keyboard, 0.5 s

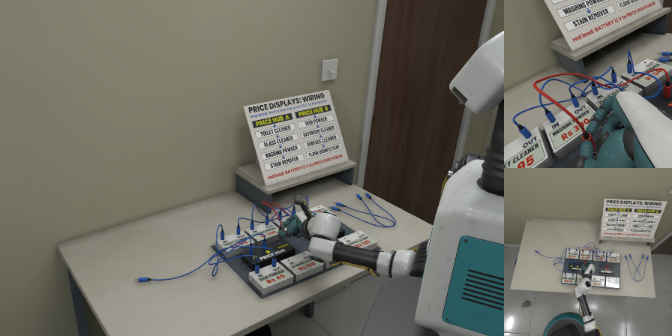R 100 830 1301, -73 64 22, 30 0 95, 2, tips 17 35 106, 18 58 108, 6 45 62, -10 43 56, -22 41 51. Base. Camera 899, 1 42 91, 100 -2 0

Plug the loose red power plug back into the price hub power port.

> f14 x2
